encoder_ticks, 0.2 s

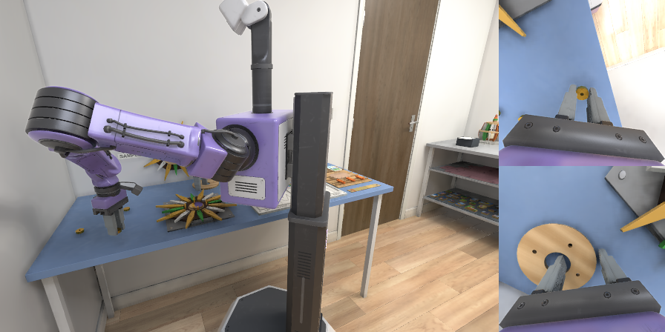R joints 94 59 69 114 -70 -87 76, 451 -238 12, 0 0 -100, -7 100 0, 62. L joints 126 49 37 112 -57 -71 80, 465 251 51, 0 1 -100, -20 98 0, 23. Torso joints 627. Base. Camera -176 722 455, 34 -89 -29, -94 -35 -2
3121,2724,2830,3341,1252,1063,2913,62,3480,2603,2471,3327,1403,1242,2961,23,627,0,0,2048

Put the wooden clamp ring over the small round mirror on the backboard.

3122,2724,2830,3341,1254,1061,2913,16,3480,2603,2471,3327,1403,1242,2961,0,627,0,0,2048
